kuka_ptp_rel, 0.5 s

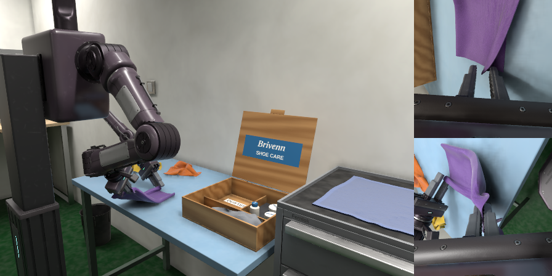R joints 0 52 -100 125 58 -33 -69, 203 -71 85, 58 33 -74, -70 -26 -66, 4. L joints 60 35 -117 87 -8 7 -40, 403 0 27, 7 -72 -69, -8 69 -72, 20. Torso joints 861. Base. Camera -363 -1035 523, 71 68 -21, 69 -72 0

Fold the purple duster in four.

R: GRIP(0.0)
L: PTP_REL {A1 0.93, A2 3.90, A3 -0.34, A4 2.70, A5 -0.32, A6 0.82, A7 -0.67}
